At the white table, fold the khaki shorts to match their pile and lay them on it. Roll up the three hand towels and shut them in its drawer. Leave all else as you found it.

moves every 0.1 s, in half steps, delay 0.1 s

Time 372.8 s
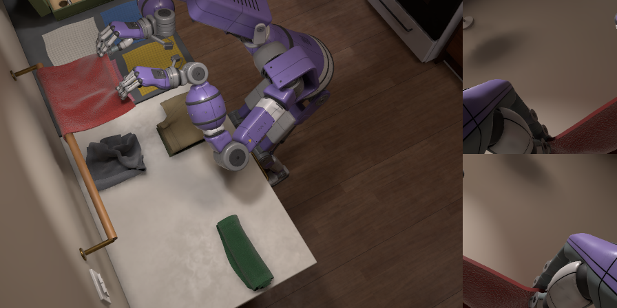C564 R404782470425542449463409481000t516542624i521553626m503549626r488547621e428805571 L421782437415542468537591519000t515458624i522451625m503452625r487453622e501836411

B471504500
B457505501
B447506501
B443507501
B443507501
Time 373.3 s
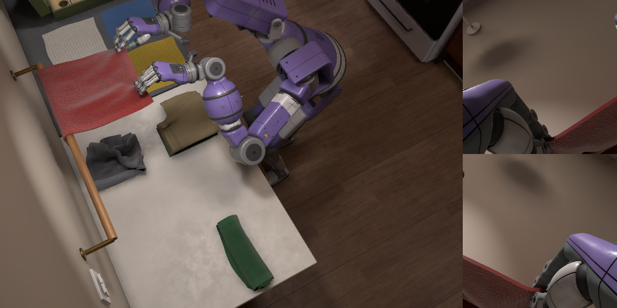C564 R423782478425542448463409481000t516542624i521553626m503549626r488547621e449805579 L440782445415542468537591519000t515458624i522451625m503452625r487453622e523836419

B449506501
B460505500
B473503500
B488502500
B499502500
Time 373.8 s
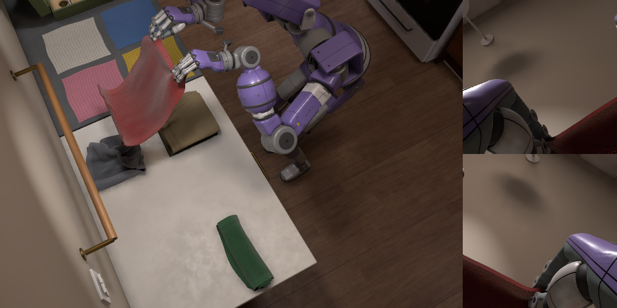C564 R445782486425541448463409481000t516542624i521553626m503549626r488547621e467805585 L462782453415541467537591519000t515458624i522451625m503452625r487453622e541836426

B502506500
B501511500
B500516500
B500520501
B500523501
